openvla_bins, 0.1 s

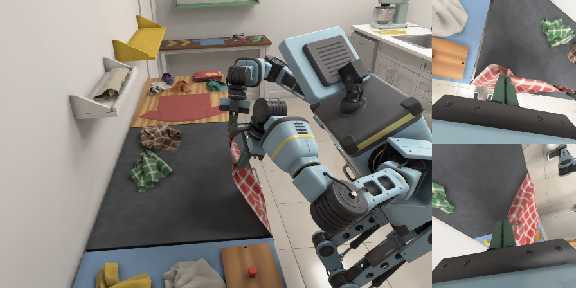R 58 -48 1322, -13 99 11, 98 14 -13, 2. L 79 59 1075, -32 72 62, -12 -68 72, 2. Base. Camera 1600, -4 -88 -46

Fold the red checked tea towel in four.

117 129 127 128 128 130 0 117 130 128 129 127 130 0 128 128 128
